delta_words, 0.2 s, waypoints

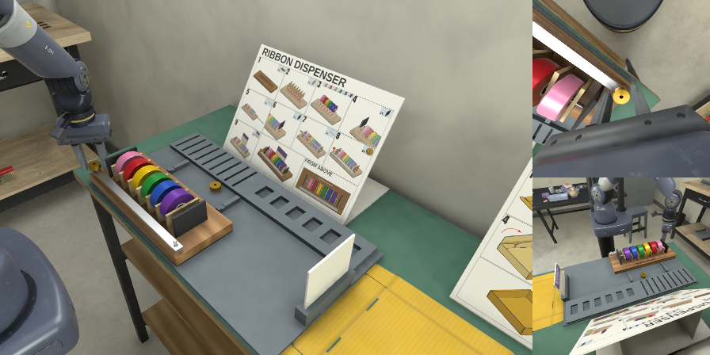R -402 571 778, 1 100 0, -99 1 -17, 35. Base. Camera 637, 1 61 79, 100 -1 0

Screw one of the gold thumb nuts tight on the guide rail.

R up 2 ccw 18 B500500500
